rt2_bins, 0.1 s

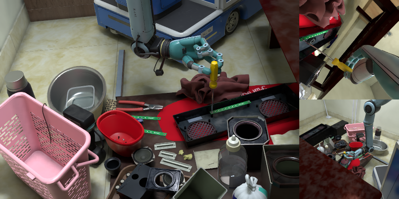R 500 528 225, 32 95 2, -95 32 -3, 16, tips 17 40 147, 28 74 150, 8 74 149, -12 51 66, -26 49 61. Camera 1322 1165 1002, -50 -58 -65, -70 71 -10

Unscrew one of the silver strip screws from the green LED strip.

0 128 128 128 128 128 147 251 128 128 128 128 128 128 128 128 128 128 128 128 128 128 128
